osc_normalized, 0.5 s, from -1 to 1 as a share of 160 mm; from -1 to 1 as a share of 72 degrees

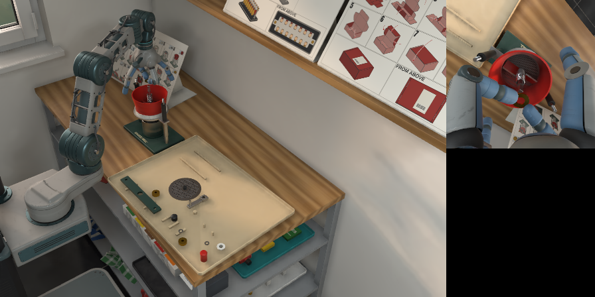R 579 215 243, -1 -1 -100, 9 100 -1, 18, tips 0 -19 127, 97 0 156, 0 18 127, -97 0 155. Base. Camera -185 -1282 1263, 47 62 -63, 80 -60 1

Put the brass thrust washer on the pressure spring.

[-0.002, -0.003, -0.063, 0.000, 0.000, 0.000, 0.96, 0.000, 0.000, 0.000, 0.000, 0.000, 0.000, 0.000, 0.000, 0.000, 0.000, 0.000, 0.000, 0.000, 0.000, 0.000]
